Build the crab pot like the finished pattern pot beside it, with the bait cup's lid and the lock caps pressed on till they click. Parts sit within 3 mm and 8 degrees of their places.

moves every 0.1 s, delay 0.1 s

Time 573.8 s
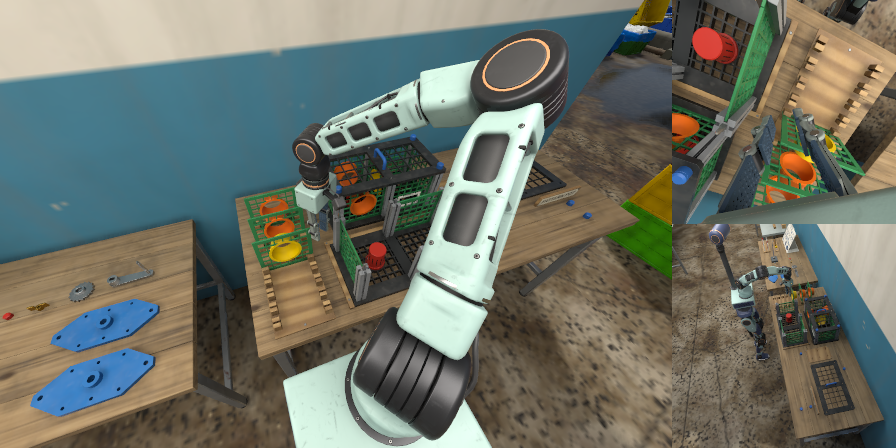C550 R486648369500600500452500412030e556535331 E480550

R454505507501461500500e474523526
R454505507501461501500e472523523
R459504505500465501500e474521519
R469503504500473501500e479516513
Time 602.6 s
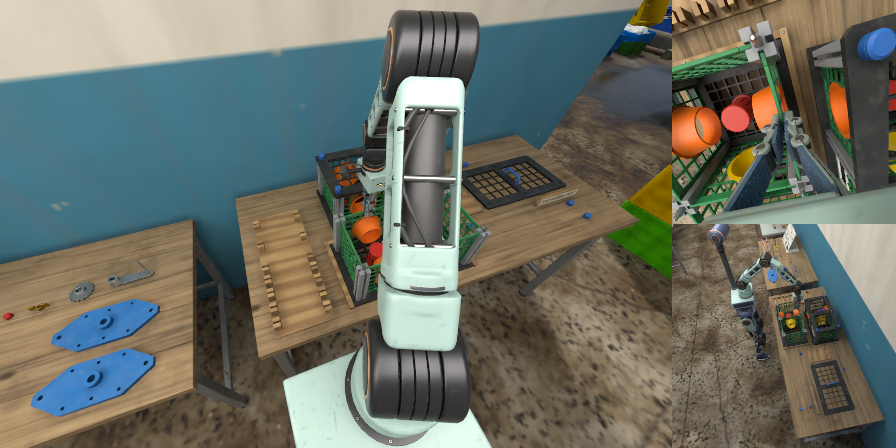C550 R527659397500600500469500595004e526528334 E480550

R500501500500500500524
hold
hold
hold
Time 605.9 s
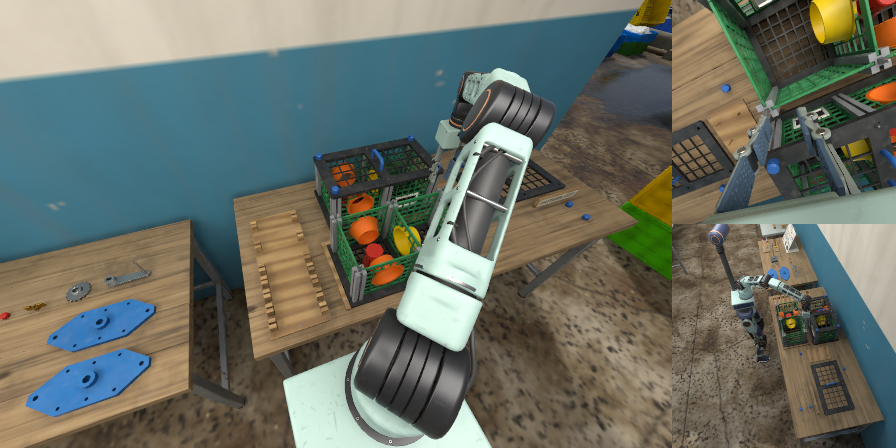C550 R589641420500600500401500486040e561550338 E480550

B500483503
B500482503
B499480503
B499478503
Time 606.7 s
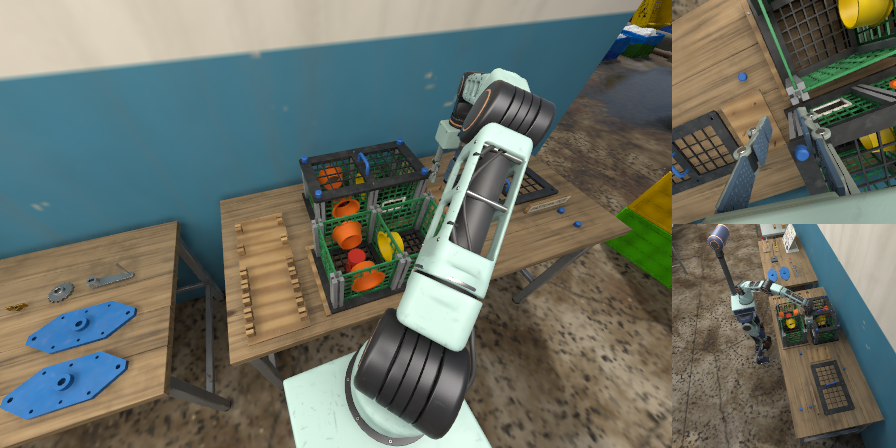C550 R589641420500600500401500486040e561550338 E480550

B498469504
B498468505
B499467505
B499466505
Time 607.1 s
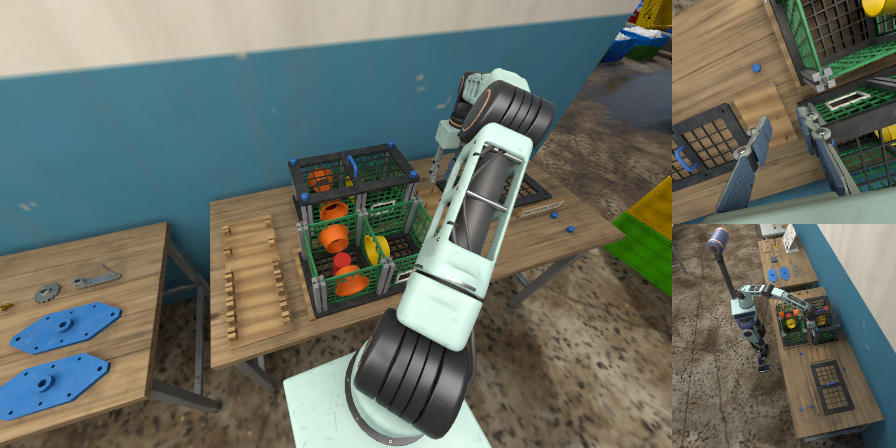C550 R589641420500600500401500486040e560550338 E480550

B499465505
B498463506
B498462506
B499461506
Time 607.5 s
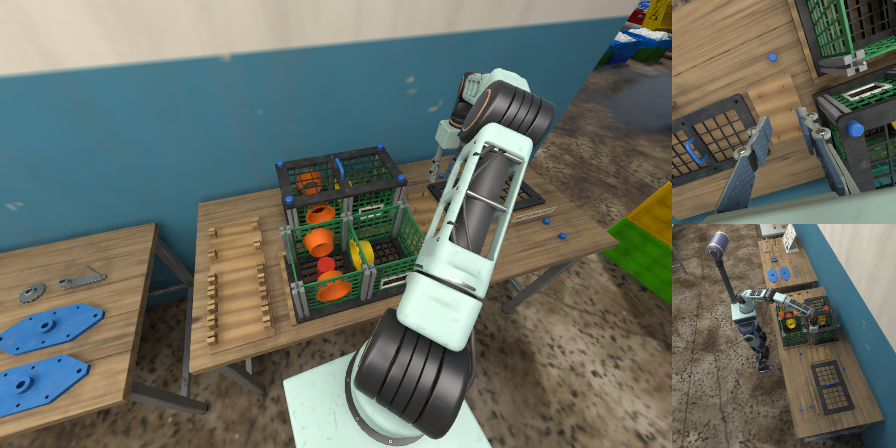C550 R589641420500600500401500486040e560550338 E480550

B499461506
B498461506
B498461505
B499460505
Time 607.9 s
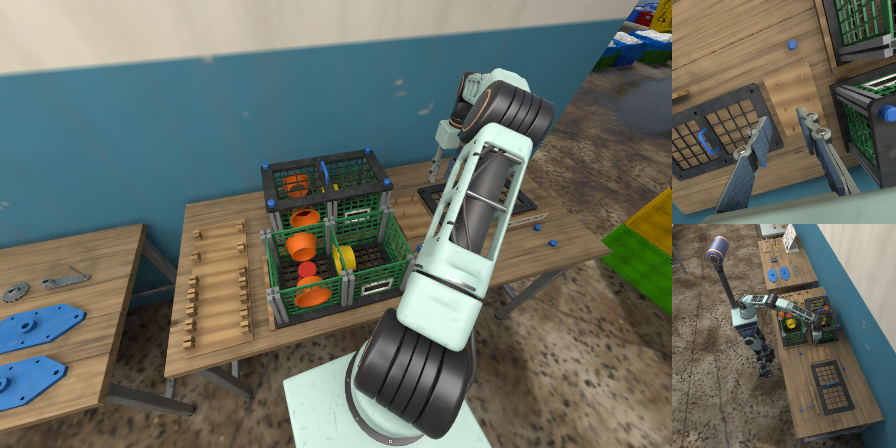C550 R589641420500600500401500486040e560550338 E480550

B499460506
B498460506
B498461506
B499461506
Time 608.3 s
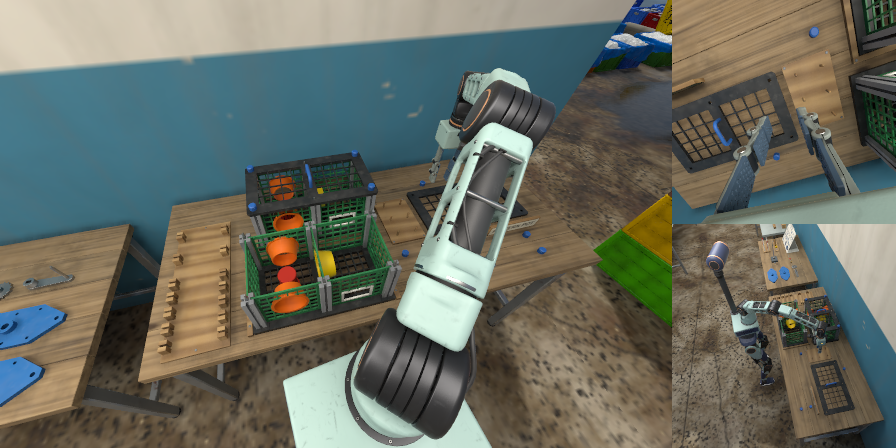C550 R589641420500600500401500486040e560550338 E480550

B499461506
B498462506
B498463506
B499464505
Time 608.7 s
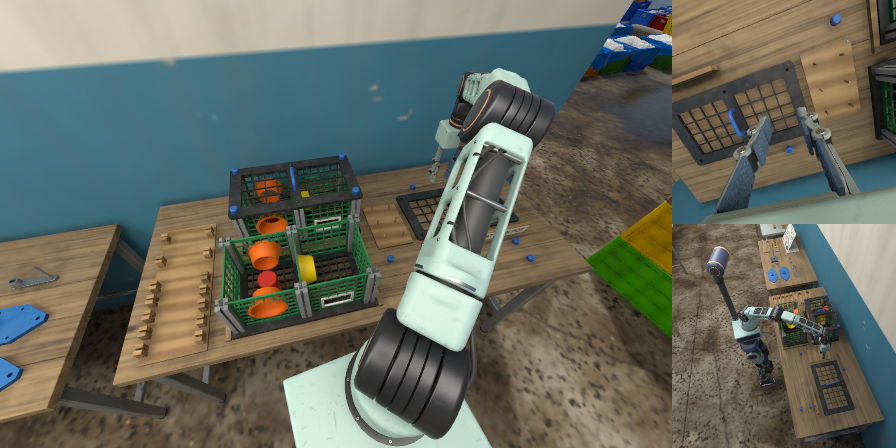C550 R589641420500600500401500486040e560550338 E480550

B499464505
B499465505
B498466505
B498468505
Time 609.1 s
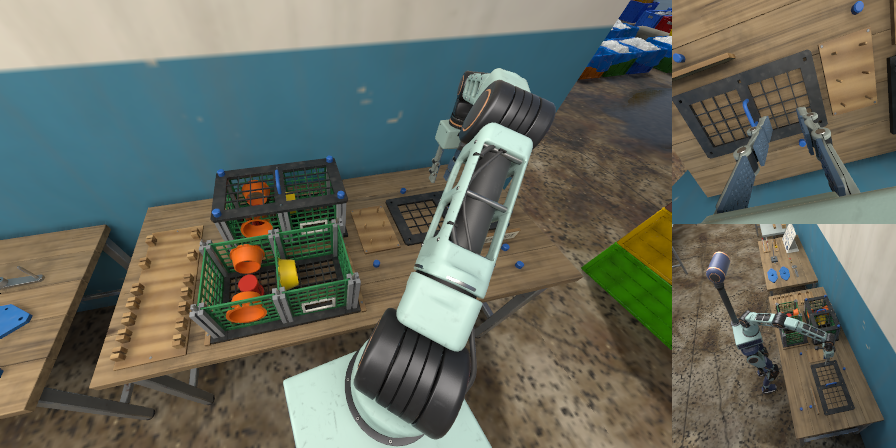C550 R589641420500600500401500486040e560550338 E480550

B499469505
B499471504
B499473504
B499474504
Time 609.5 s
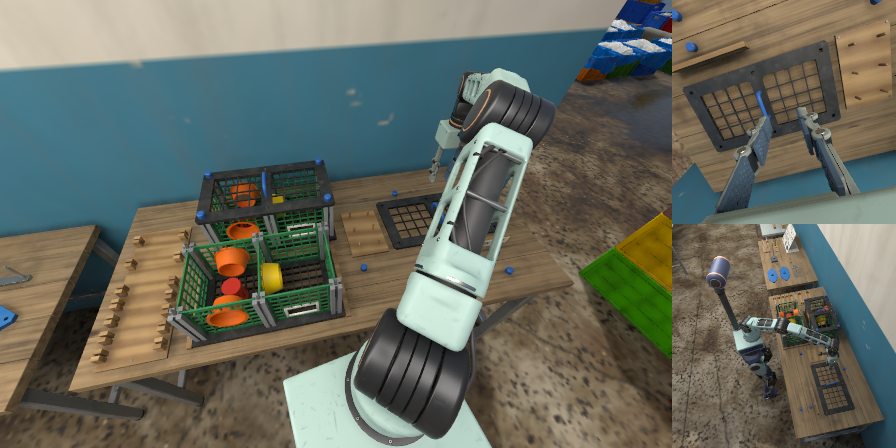C550 R589641419500600500401500486040e560550338 E480550

B499475503
B499477503
B499480503
B499482503
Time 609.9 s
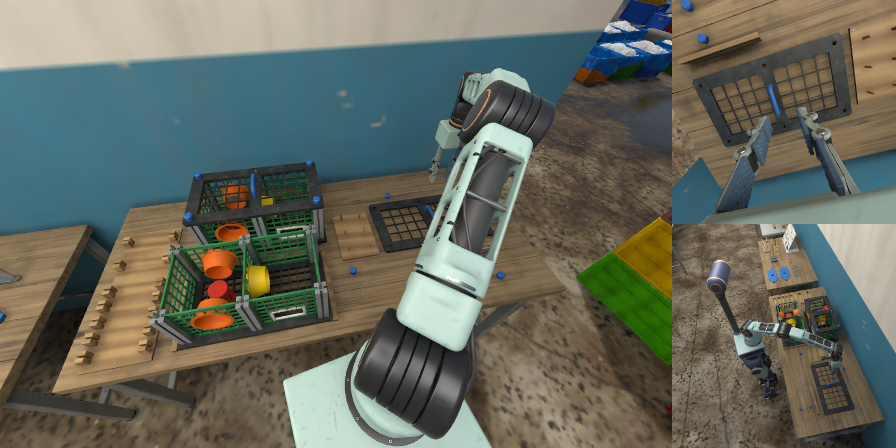C550 R589641420500600500401500486040e561550338 E480550

B499484502
B500486502
B500488502
B500490502
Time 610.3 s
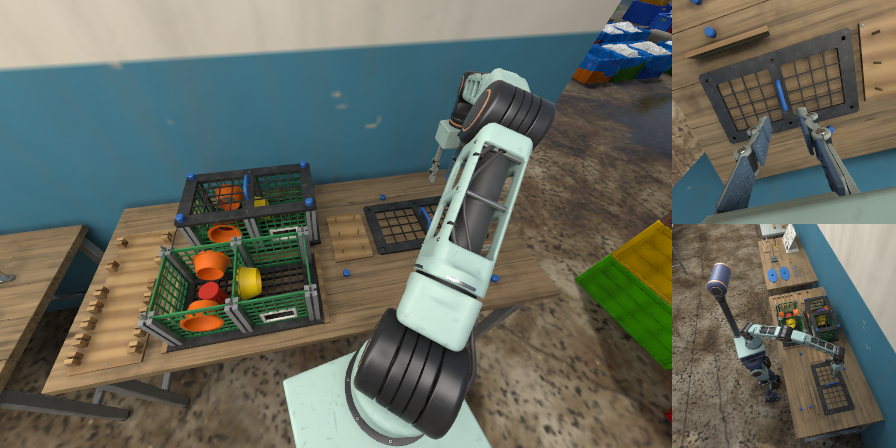C550 R589641420500600500401500486040e561550338 E480550

B499492501
B500494501
hold
hold
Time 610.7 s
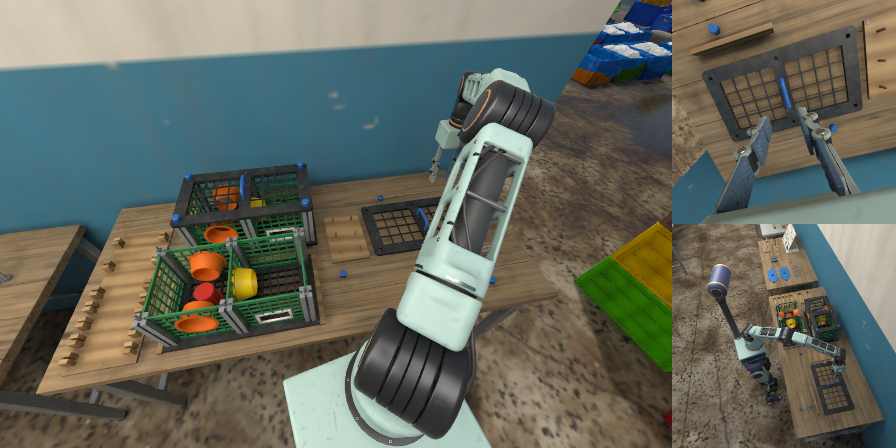C550 R589641420500600500401500486040e562550338 E480550

hold
hold
hold
R500514500
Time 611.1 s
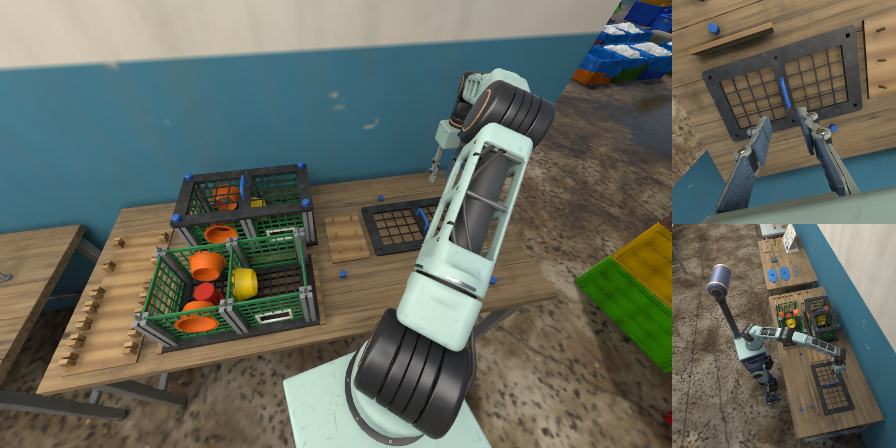C550 R589641420500600500401500486040e562550338 E480550

R499529500
R499545501
R499555501500499500500
R500559501
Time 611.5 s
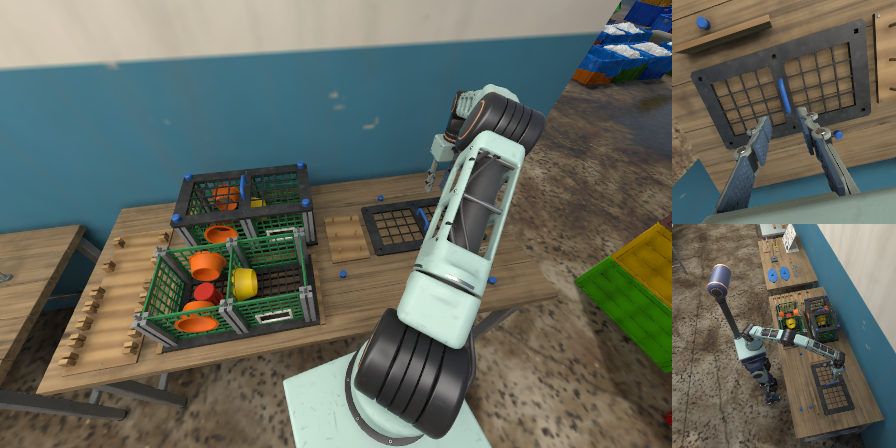C550 R588655420500600500401500486040e563555340 E480550

R500557501
R499545501
R499531500
R500514500
